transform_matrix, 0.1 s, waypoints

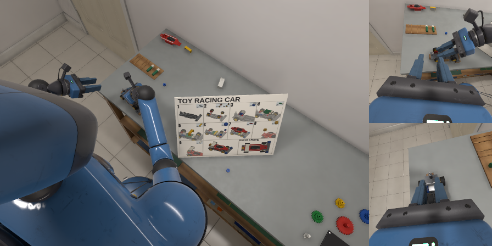R 476 299 47, 16 71 -68, 98 -21 0, 23. L 404 388 150, 75 -34 -57, -42 -91 -1, 35. Base. Camera 75 -259 1002, 37 22 -90, 48 -88 -2
right matrix: 0.144 0.977 0.159 0.476 0.666 -0.215 0.714 0.299 0.732 0.003 -0.682 0.047; gripper: 0.023
left matrix: 0.514 -0.422 0.747 0.404 -0.245 -0.907 -0.344 0.388 0.822 -0.006 -0.569 0.150; gripper: 0.035
base: 0.000 0.000 0.000

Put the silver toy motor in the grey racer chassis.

right matrix: 0.139 0.978 0.154 0.476 0.670 -0.207 0.712 0.299 0.729 0.004 -0.685 0.049; gripper: 0.000
left matrix: 0.523 -0.429 0.737 0.404 -0.248 -0.903 -0.350 0.388 0.816 0.000 -0.579 0.150
base: 0.000 -0.001 0.000
